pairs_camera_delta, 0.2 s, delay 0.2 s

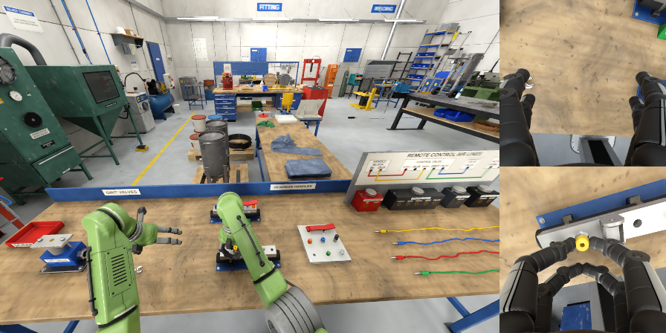R -61 334 655, 0 84 54, 98 10 -16, 12, tips 18 -14 146, 18 14 146, -18 5 142, -18 -6 143. L -339 282 625, 7 57 82, 98 -21 6, 126, tips 18 74 147, 18 -74 147, -18 -74 147, -18 74 147. Base. Camera 732, 0 -84 -54

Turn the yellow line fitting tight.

R: position x=-9 y=-3 z=+4 rotation rx=+0.3 ry=+28.0 rz=+17.8 grip=-12 thumb thumb_x=+0 thumb_y=+16 thumb_z=-7 index index_x=+0 index_y=-22 index_z=-9 middle middle_x=+0 middle_y=-12 middle_z=-6 ring ring_x=+0 ring_y=+13 ring_z=-6 | L: position x=+0 y=+0 z=+0 | base forward=+0 left=+0 turn_left=+0.0
